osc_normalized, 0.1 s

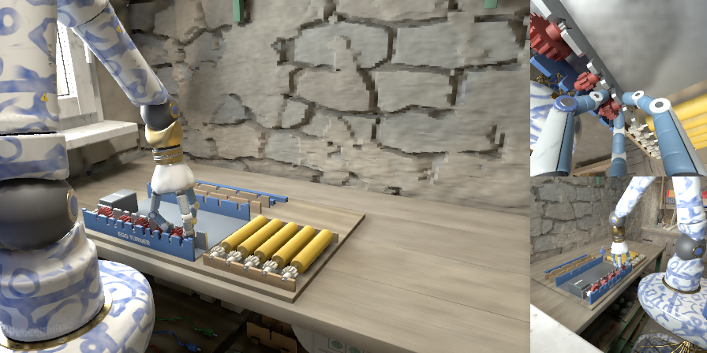R 361 17 52, -3 -13 -99, 49 -87 10, 27, tips 0 -24 146, 13 7 146, -22 14 146. Base. Camera -223 -541 433, 81 49 -32, 51 -86 -3

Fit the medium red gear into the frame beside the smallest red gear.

[0.000, -0.001, -0.002, 0.000, 0.000, 0.000, 0.59, 0.000, 0.000, 0.000, 0.002, 0.007, 0.000, 0.000, 0.000, 0.000, 0.000, 0.000, 0.000]
